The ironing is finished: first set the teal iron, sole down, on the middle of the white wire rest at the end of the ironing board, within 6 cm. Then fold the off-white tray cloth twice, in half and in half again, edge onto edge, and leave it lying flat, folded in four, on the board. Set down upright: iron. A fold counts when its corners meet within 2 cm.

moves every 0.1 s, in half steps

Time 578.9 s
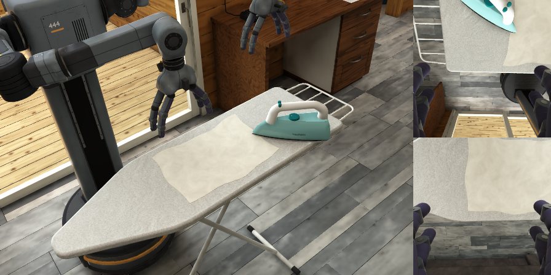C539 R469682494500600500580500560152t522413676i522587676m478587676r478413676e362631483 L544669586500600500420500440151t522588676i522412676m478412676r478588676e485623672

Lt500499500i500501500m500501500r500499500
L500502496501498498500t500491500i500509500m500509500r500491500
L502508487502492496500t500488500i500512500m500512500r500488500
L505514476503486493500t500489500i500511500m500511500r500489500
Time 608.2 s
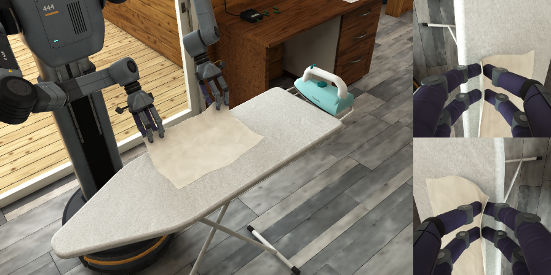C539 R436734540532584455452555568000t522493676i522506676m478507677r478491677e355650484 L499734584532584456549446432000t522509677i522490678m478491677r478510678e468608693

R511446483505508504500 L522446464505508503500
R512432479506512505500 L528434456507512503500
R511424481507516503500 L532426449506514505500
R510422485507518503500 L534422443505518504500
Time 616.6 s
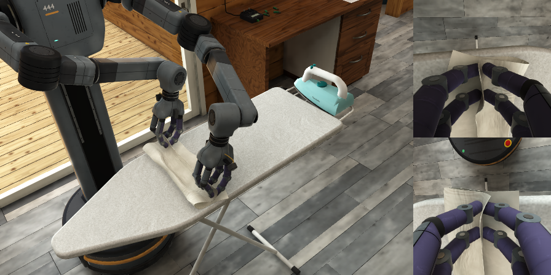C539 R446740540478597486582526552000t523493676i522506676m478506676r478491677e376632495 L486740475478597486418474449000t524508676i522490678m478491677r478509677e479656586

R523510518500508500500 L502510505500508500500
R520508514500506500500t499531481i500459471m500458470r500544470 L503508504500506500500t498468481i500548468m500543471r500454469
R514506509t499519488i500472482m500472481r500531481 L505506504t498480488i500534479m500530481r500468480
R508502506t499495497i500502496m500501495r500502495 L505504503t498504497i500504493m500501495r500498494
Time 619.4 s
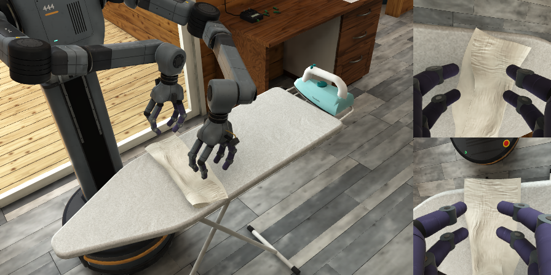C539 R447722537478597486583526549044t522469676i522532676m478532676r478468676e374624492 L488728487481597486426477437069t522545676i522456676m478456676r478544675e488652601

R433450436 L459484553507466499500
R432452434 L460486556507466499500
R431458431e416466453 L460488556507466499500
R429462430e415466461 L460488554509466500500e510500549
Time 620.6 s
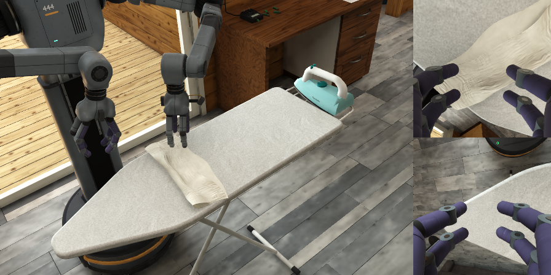C539 R397702489478597487583525549044t522469676i522532676m478532676r478468676e313609471 L460723525495599491499490400070t522545676i522456676m478456676r478544675e494648631

R438488439e423500507 L460508554507466499500
R455490456e447500508 L459510553509466500500
R473494474e471498506 L460512554509464500500
R488498488 L460514554507464499500
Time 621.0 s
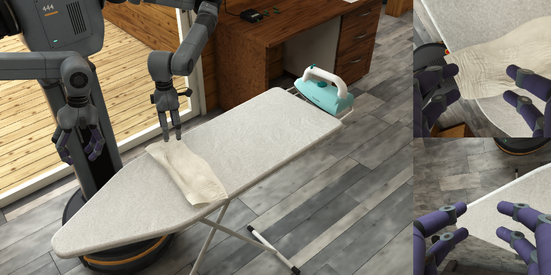C539 R388700480478597487583526549044t522469676i522532676m478532676r478468676e299609472 L451725537498600495526496404070t522545676i522456676m478456676r478544675e493648637

L463514553507466499500
L465512550507468499500
L468508542505472498500
L476506531504480500500
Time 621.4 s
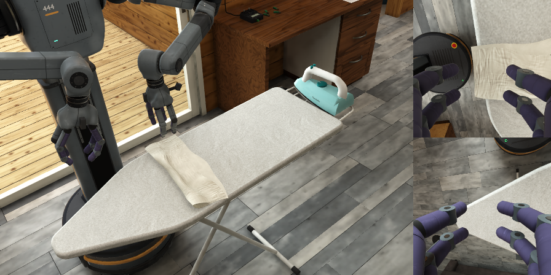C539 R388700480478597487583526549044t522469676i522532676m478532676r478468676e299609473 L444728547500600499547499412070t522545676i522456676m478456676r478544675e493649641

L484504519504488500500
L494502508
hold
hold
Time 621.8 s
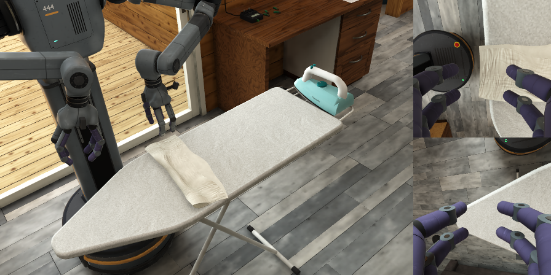C539 R388700480477597487583526549044t522469676i522532676m478532676r478468676e299609472 L442728549500600500551500414070t522545676i522456676m478456676r478544675e493649642

hold
L497520501493500497500
L496542505486500493500
L492552507483500489500
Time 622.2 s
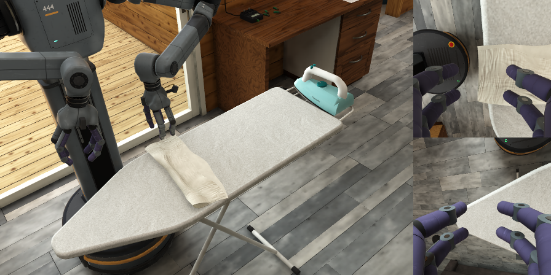C539 R388700480478597487583526549044t522469676i522532676m478532676r478468676e299609472 L442734549504600494550493414070t522545676i522456676m478456676r478544675e492650644

L495554506481500489500
L497550501477500487500
L501542498474500485500
L503530495472500484500
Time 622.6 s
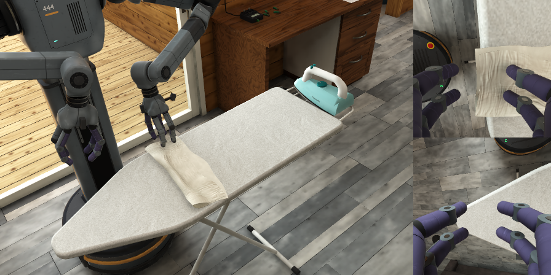C539 R388700480478597487583526549044t522469676i522532676m478532676r478468676e299609472 L442745549514596476549472417070t522545676i522456676m478456676r478544675e490651648

L503520493470500483500
L504514491468500483500
L503512488470500483500e496502509
L497506488480500490500e507492486
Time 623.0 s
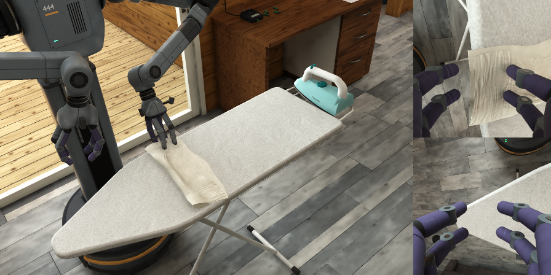C539 R388700480478597487583526549044t522469676i522532676m478532676r478468676e299609472 L443748546525586456544450426070t522545676i522456676m478455676r478544675e489652652

L492502489491500496500e517482466
L495502491496500498500e517476460
L500502496496500498500e517470460
L508502502497500496500e518464462
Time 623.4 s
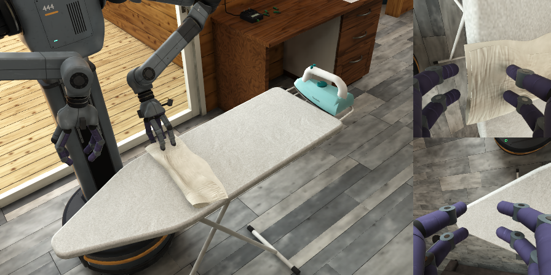C539 R388700480477597487583526549044t522469676i522532676m478532676r478468676e299609472 L442748544527584453543446428070t522545676i522456676m478455676r478544675e493647644

L503502499498500499500e517464455
L474500485496500505500e517464419
L458502482495502506500e515454387
L470504488496502503500e509440380
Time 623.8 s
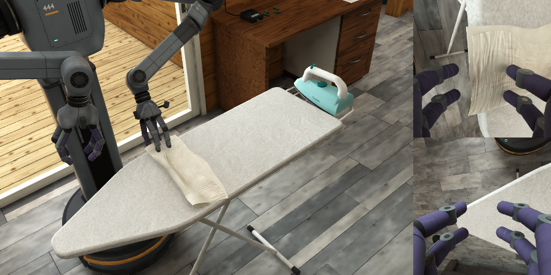C539 R388700480477596486583526549044t522469676i522532676m478532676r478468676e299609472 L438748542524583449544444430070t522545676i522456676m478455676r478544675e496638627

L501504498499500497500e500424385
L535502510502498492500e491408394
L552498516501496489500t500495500i500505500m500505500r500495500e485416417
L534494512502498492500e488454456
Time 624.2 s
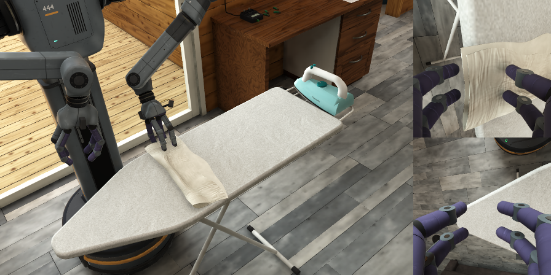C539 R388700480477596486583526549044t522469676i522532676m478532676r478468676e299609472 L444748543529580448541441431065t522542676i522458676m478458676r478542676e495620606

L507494508t500495500i500505500m500505500e495486487
L496496505t500495500i500505500m500505500r500495500
L496496503t500495500i500505500m500505500
L496496505t500495500i500504500m500504500r500496500
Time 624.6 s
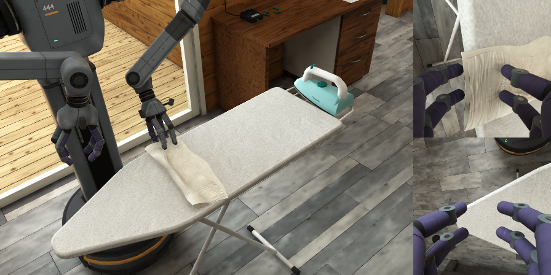C539 R388700480477597487583526549044t522469676i522532676m478532676r478468676e299609472 L444748544530581449541441430053t522536676i522463676m478463676r478537676e495618605

L496494505t500495500i500505500m500505500r500496500
L498494504t500495500i500504500m500505500r500496500
L499494502t500495500i500504500r500496500
L498496504t500495500i500504500m500504500r500496500
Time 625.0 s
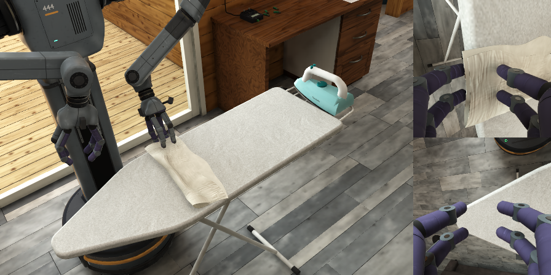C539 R388700480478597487583526549044t522469676i522532676m478532676r478468676e299609472 L444746545530581449541441430042t522530676i522468676m478468676r478533676e495618605

L498496504t500495500i500504500m500504500r500496500
L498496504t500495500i500504500m500504500r500496500e503506512
L499494502t500495500i500504500m500504500r500496500e505512522
L499494502t500495500i500504500m500504500r500496500e506514525
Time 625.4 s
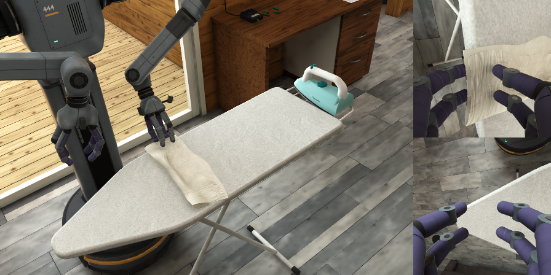C539 R388700480478597487583526549044t522469676i522532676m478532676r478468676e299609473 L443745546530581449541441430031t522523676i522473676m478473676r478528675e496618608

L499494502t500495500i500504500m500504500r500496500e504508515
L499496502t500495500i500504500m500504500r500496500e503502512
L500496500t500495500i500504500m500504500r500496500
L500496500t500495500i500504500m500504500r500496500e503506512
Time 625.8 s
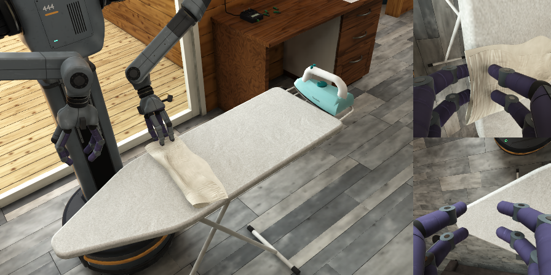C539 R388700480478597487583526549044t522469676i522532676m478532676r478468676e299609472 L443744546530581449541441430020t522517676i522477676m478478676r478523675e496619611

L500494500t500495500i500504500m500504500r500496500e504508520
L500496500t500495500i500499500m500504500r500496500e505512522
L501494498t500495500i500499500m500504501r500496501e506510521
L502494496t500495500m500504501r500496501e506508521
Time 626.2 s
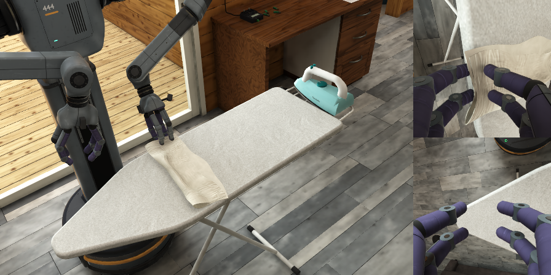C539 R388700480478597487583526549044t522469676i522532676m478532676r478468676e299609472 L443743546530581449541441430015t522510676i522476676m478482676r478519676e497621616

L502496496t500495500m500505500r500495500e504508520
L502494496t500495500m500501500r500494500e505508522
L503496495t500495500m500501499r500494500e499510515
Lt500495500r500494500
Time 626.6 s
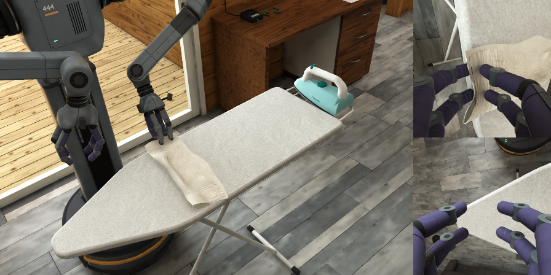C539 R388700480478597486583526549044t522469676i522532676m478532676r478468676e299609473 L443742545530581450541442430009t522504676i522475676m478481677r478512676e498623620

L504492495t500497500r500494500
L506480492r500494500e505500531
L506470487r500494500e504504542
L507470490i500503499r500494500e504494529
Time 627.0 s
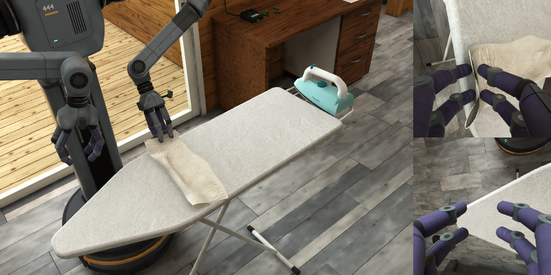C539 R388700480478597487583526549044t522469676i522532676m478532676r478468676e299609472 L445738543530581450541441430007t522502676i522476676m478482676r478505677e498624625

L504478495t500493496i500511496m500511496r500490495
Lt500483490i500526489m500527487r500477485
L499496497t500475484i500538481m500541477r500464474
Lt500473482i500541478m500543475r500460471
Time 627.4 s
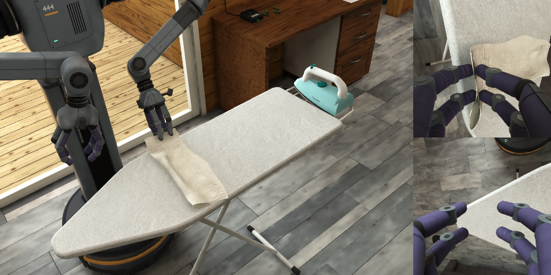C539 R388700480478597487583526549044t522469676i522532676m478532676r478468676e299609472 L445735543530581449541441430000t522499674i522479675m478485675r478504675e498622627

Lm500542475
hold
L502496496
R500500500 L506488487502500501500e499508520
L514480476504500502500e501504525
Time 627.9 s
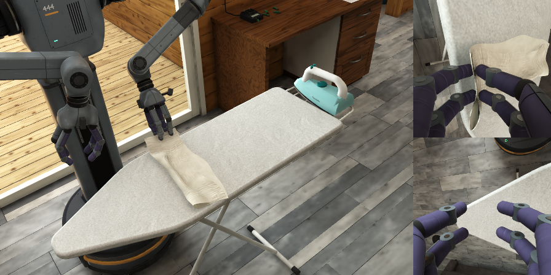C539 R388700480478597487583526549044t522469676i522532676m478532676r478468676e299609472 L445734542530581450541442430000t522499674i522479675m478485675r478504675e498623628

L522470464505502504500e500484513
Re500506500 L532466449508502506500e499470497
L538468436510502507500e499468484
L540472426512504508500
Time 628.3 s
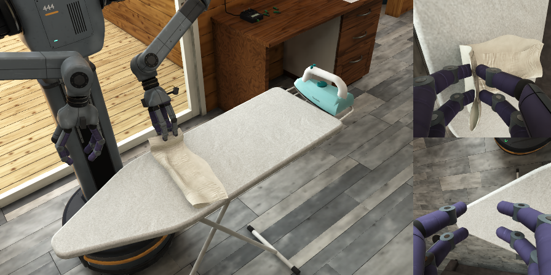C539 R389700480478596486583526549044t522469676i522532676m478532676r478468676e299609472 L452728531526585454542447426000t522499674i522479675m478485675r478504675e498618628

L541478424513504506500
L544482423514504507500
L544488423514506509500e494486453
L544494423514506509500e492488447
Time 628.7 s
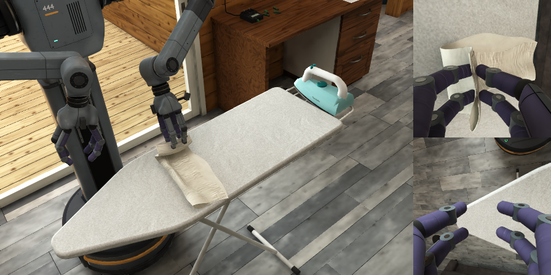C539 R388700480478596486583526549044t522469676i522532676m478532676r478468676e299609472 L461724514520591463542458420000t522499674i522479675m478485675r478504675e497613618

L543498425515504510500
L543504425515504510500
L543510425516506508500
L543514425514506507500
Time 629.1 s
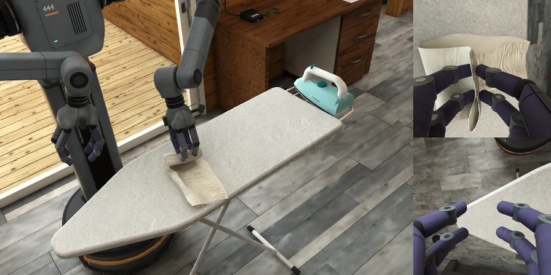C539 R388700480478596486583526549044t522469676i522532676m478532676r478468676e299609472 L471725498512596475541472413000t522498674i522479675m478485675r478504675e495615604

L542520427513504506500
L539526432511502505500
L535532441507502503500
L528534456504502502500
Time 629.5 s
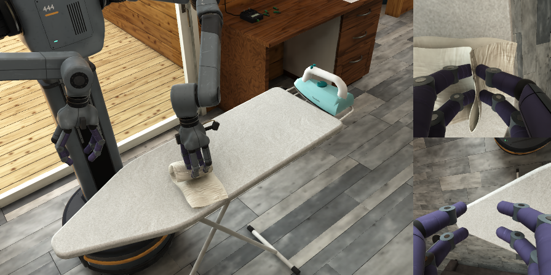C539 R388700480478596486583526549044t522469676i522532676m478532676r478468676e299609472 L478730484507598483541481410000t522498674i522479675m478485675r478504675e489623590

L518526471
L512516484
hold
hold
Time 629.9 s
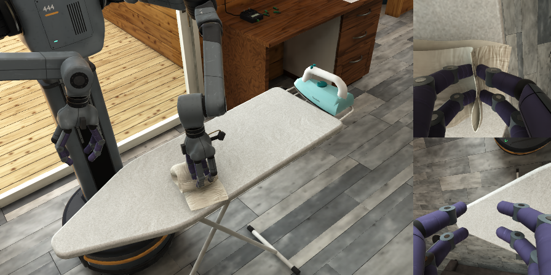C539 R388700480478597487583526549044t522469676i522532676m478532676r478468676e299609472 L482735478507599484540483410000t522498674i522479675m478485675r478504675e487627585

hold
hold
hold
L504508491
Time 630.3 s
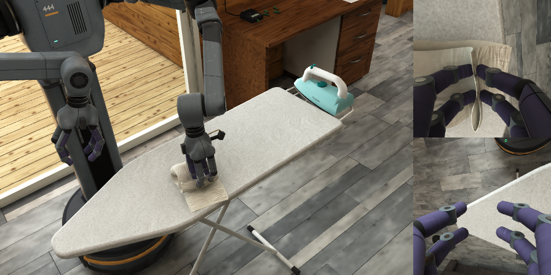C539 R388700480478597487583526549044t522469676i522532676m478532676r478468676e299609472 L482735478507598484540482410000t522498674i522479675m478485675r478504675e487627586

L509514482
L510518478
L510518478
L510516480500500500500
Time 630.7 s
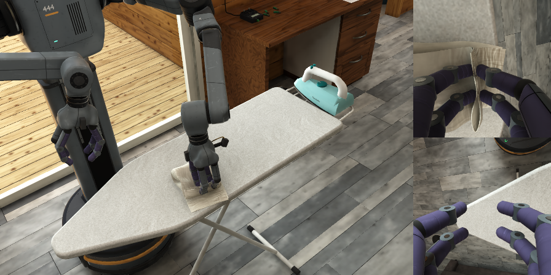C539 R388700480478597487583526549044t522469676i522532676m478532676r478468676e299609472 L484738474507598484540483410000t522498674i522479675m478485675r478504675e485630582

L508514484t500475483i500540479m500541476r500462472
L508506488t500487490i500529486m500529485r500475483
L503502493t500513499i500508497m500504496r500504496
L503500495t500528502i500491501m500486501r500525501
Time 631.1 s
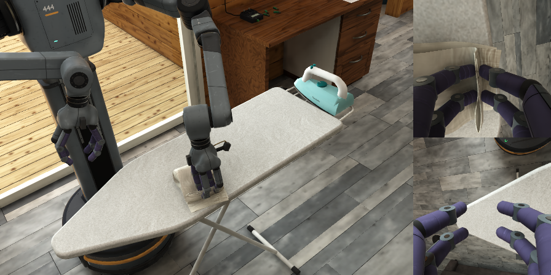C539 R388700480478597487583526549044t522469676i522532676m478532676r478468676e299609472 L486740471507599484540483410003t522506673i522484673m478486673r478508673e482633579

L503498493t500531502i500485502m500481502r500528501
L504496491t500522502m500482503r500524502
L503496490t500508500i500493501m500492501r500510500
L503494488t500501500m500498500r500502500
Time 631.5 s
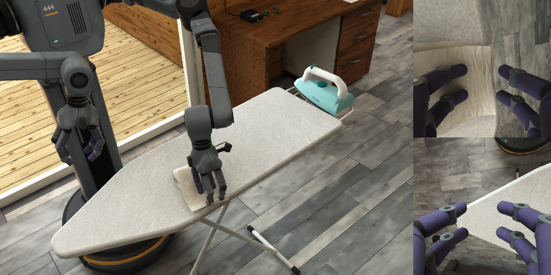C539 R388700480478597487583526549044t522469676i522532676m478532676r478468676e299609472 L487740469507599484540483410045t522533676i522468676m478468676r478533675e481633578

L507490486t500499500
L509488482
L508486479
L508480479
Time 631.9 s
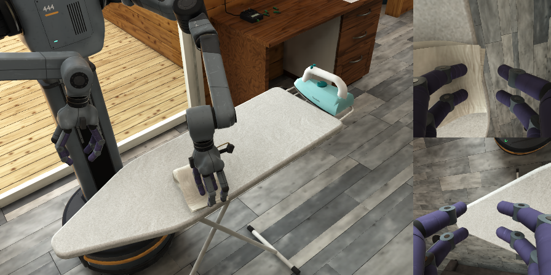C539 R388700480478597487583526549044t522469676i522532676m478532676r478468676e299609472 L488737465507599484540483410044t522532676i522468676m478468676r478532675e479634575

L510474480
L509466482
L503462488
L499468502500496500500e505474503
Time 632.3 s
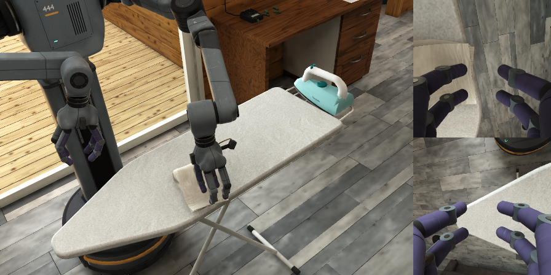C539 R388700480478597487583526549044t522469676i522532676m478532676r478468676e299609472 L490730462507598484540483410044t522532676i522468676m478468676r478532675e478632573

L492478516500492500500
L490484520500492500500
L490488520500494500500
L495492511
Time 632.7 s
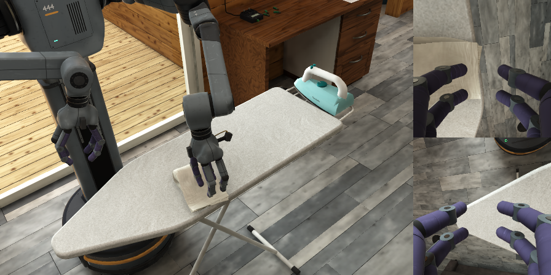C539 R388700480478597487583526549044t522469676i522532676m478532676r478468676e299609472 L488726466508598484545482412044t522532676i522468676m478468676r478532675e481626576

hold
L500500500
hold
L499498502
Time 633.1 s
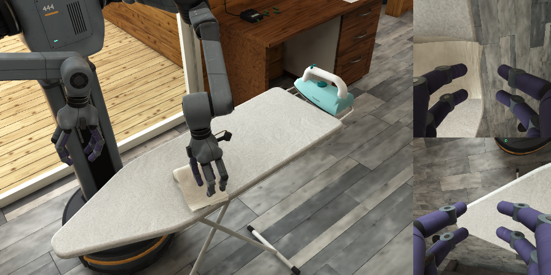C539 R388700480478597487583526549044t522469676i522532676m478532676r478468676e299609472 L488726466508598484545483412044t522532676i522468676m478468676r478532675e481626576

L495488511
L491474522
L485458535
L479446543
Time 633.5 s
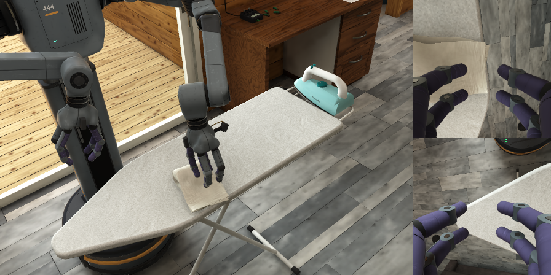C539 R388700480478597487583526549044t522469676i522532676m478532676r478468676e299609472 L485719471508598484545482412044t522532676i522468676m478468676r478532675e485622581

L476438549
L475436552
L476440549
L480446541
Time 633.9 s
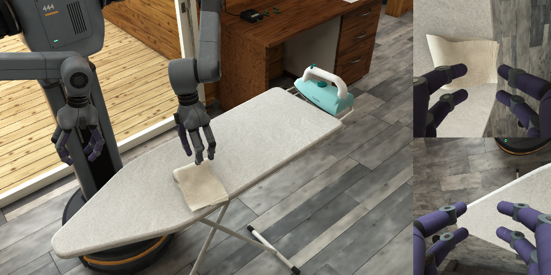C539 R388700480478597487583526549044t522469676i522532676m478532676r478468676e299609472 L480706482508598484545482413044t522532676i522468676m478468676r478532675e490613593

L485460531
L490476520
L495490511
hold
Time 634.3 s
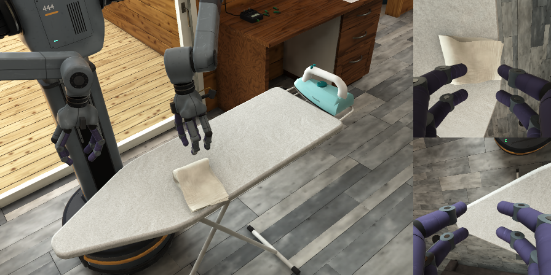C539 R388700480478597487583526549044t522469676i522532676m478532676r478468676e299609472 L478701486508598484545482413044t522532676i522468676m478468676r478532675e492610598

hold
hold
L498498499
hold
hold
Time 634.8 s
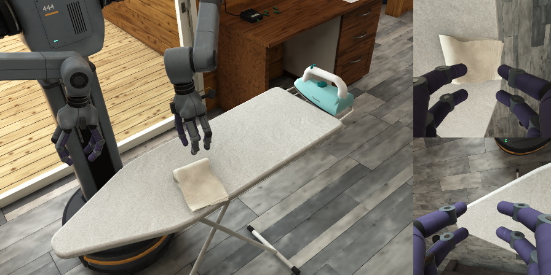C539 R388700480478597487583526549044t522469676i522532676m478532676r478468676e299609472 L478701486508598484545483412044t522532676i522468676m478468676r478532675e492610597

hold
hold
hold
hold
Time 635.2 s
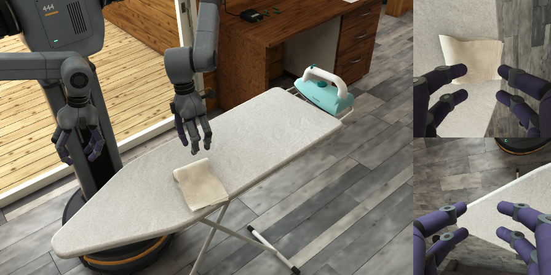C539 R388700480478597487583526549044t522469676i522532676m478532676r478468676e299609472 L478701486508598484545483412044t522532676i522468676m478468676r478532675e492610597

hold
hold
hold
hold
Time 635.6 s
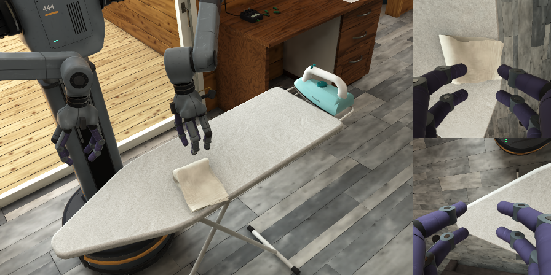C539 R388700480478597487583526549044t522469676i522532676m478532676r478468676e299609472 L478701486508598484545483412044t522532676i522468676m478468676r478532675e492610597

done
